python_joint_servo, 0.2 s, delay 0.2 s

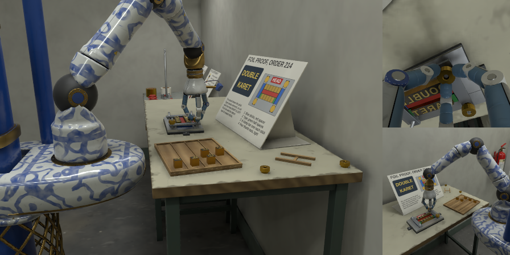R joints -16 34 34 99 -24 52 -154, 428 315 53, 3 2 -100, -84 -55 -3, 20, tips 0 -18 146, 15 9 146, -16 9 146. Torso joints 506. Base. Camera 236 -938 359, 13 96 -26, 99 -14 -2
arm.servo_j([-0.273, 0.599, 0.589, 1.722, -0.416, 0.912, -2.689])
arm.gripper.move(0.020)
arm.move_thumb(0.000, -0.018, 0.146)
arm.move_index(0.015, 0.009, 0.146)
arm.move_middle(-0.016, 0.009, 0.146)
torso.move(0.506)
base.move(0.000, 0.000, 0.000)

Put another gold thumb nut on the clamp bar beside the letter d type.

arm.servo_j([-0.288, 0.599, 0.572, 1.714, -0.404, 0.921, -2.628])
arm.gripper.move(0.005)
arm.move_thumb(0.000, -0.008, 0.142)
arm.move_index(0.003, 0.003, 0.140)
arm.move_middle(-0.002, 0.000, 0.139)
base.move(0.000, 0.000, 0.001)
